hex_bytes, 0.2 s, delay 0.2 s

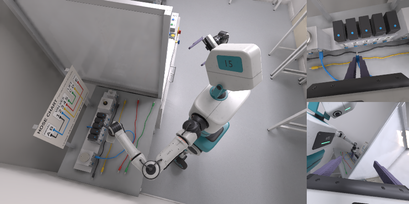R 299 890 794, -77 7 -64, -61 -39 69, 128. L -285 1183 325, -32 95 8, 24 0 97, 12. Base. Camera 1243, 1 89 45, 100 -1 0

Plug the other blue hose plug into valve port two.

800800800800800800000800800800800800800FFA800800800
